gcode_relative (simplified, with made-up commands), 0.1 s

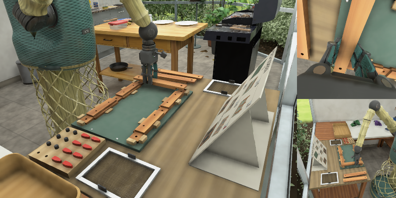R 647 -62 58, -1 0 -100, -3 -100 0, 39. Base. Camera 1161 -937 493, -46 75 -48, 87 49 -5

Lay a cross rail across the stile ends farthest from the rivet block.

G91 G1 X-0.7 Y0.2 Z-5.5 A0.0 B0.1 C0.5 S24.8
